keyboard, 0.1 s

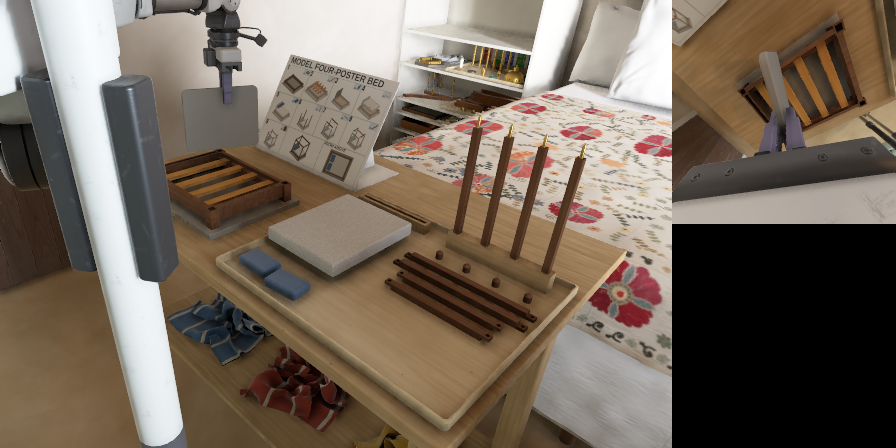R -244 337 1186, -1 100 0, 46 0 -89, 7. Base. Camera 571, 2 49 87, 100 -5 0

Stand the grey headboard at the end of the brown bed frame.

> a24 f1 w9 q4 x7
